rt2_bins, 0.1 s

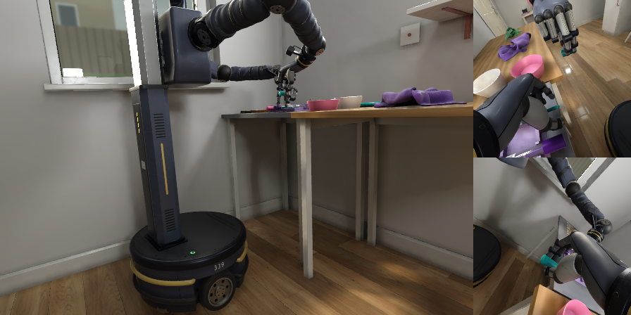R 357 -290 869, 3 32 -95, 6 94 33, 14, tips 15 31 124, 23 61 125, 6 60 126, -10 43 56, -22 42 51. L 452 -190 816, -35 -7 -93, 5 99 -9, 30, tips 15 -11 125, 15 -69 126, 6 -43 74, -10 -40 66, -22 -39 59. Base. Camera -502 -1124 807, 57 80 -17, 81 -59 -6

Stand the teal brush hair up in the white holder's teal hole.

0 128 128 128 128 128 128 255 128 128 128 128 128 128 128 128 128 128 128 128 128 128 128 128 128 126 128 128 128 203 128 125 128 128 129 128 128 128 128 128 128 128 128 128 128 128 128 128
